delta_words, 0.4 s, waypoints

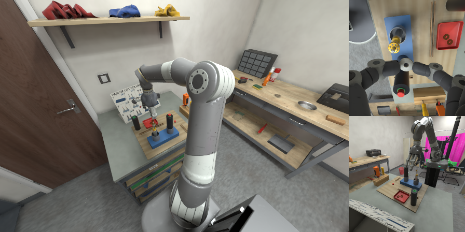R -150 526 587, 0 100 1, -41 -1 91, 19, tips 0 -23 159, 30 105 171, 0 19 160, -30 105 171. Camera 1657, 0 68 74, 100 0 0

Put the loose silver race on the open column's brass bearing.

R right 5 up 1 near 29 tipnear 1 close 15t500502498i500501500m500496498r500500500
